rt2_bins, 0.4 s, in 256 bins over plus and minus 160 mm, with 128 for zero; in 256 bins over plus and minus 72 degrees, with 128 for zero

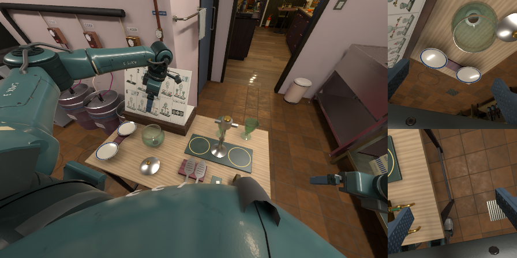R 363 -328 243, 34 1 -94, 1 -100 -1, 110. L 488 375 290, -13 37 -92, -94 -35 -1, 110. Base. Head 20 49. Camera 102 27 644, 62 23 -75, 35 -94 0

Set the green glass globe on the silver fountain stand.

0 128 128 128 128 128 128 0 123 124 118 121 136 101 0 128 128 128 128 128
